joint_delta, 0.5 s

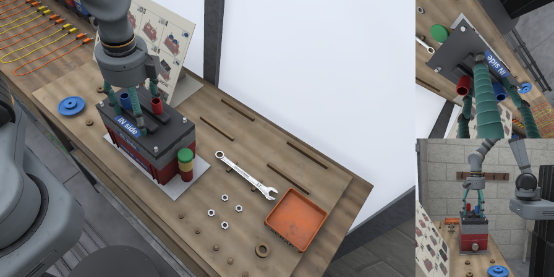R joints -59 77 10 130 -12 46 60, 391 49 1038, 0 0 -100, -100 2 0, 95. Torso joints 837. Base. Camera 155 -365 1560, 46 37 -81, 65 -76 2

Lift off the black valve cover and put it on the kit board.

R537472435436456651445491 B500500500
